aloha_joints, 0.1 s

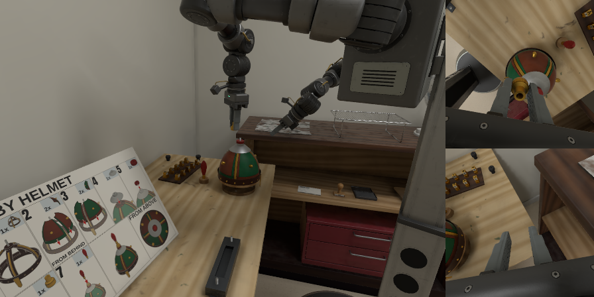R joints 62 43 -103 122 -22 -69 -65, 495 -185 186, 69 12 -72, 17 -98 0, 29. L joints 101 21 -113 110 -69 3 56, 479 154 285, 1 0 -100, 85 -53 0, 25. Torso joints 914. Base. Camera -79 914 524, 59 -74 -33, -78 -63 1
[1.757, 0.359, -1.979, 1.919, -1.197, 0.044, 0.978, 0.23, 1.077, 0.742, -1.800, 2.136, -0.391, -1.211, -1.142, 0.26, 0.914, 0.000, 0.000, 0.000]

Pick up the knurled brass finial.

[1.748, 0.287, -1.951, 1.862, -1.209, 0.057, 1.157, 0.12, 1.077, 0.741, -1.792, 2.139, -0.413, -1.213, -1.126, 0.26, 0.913, 0.000, 0.000, 0.000]
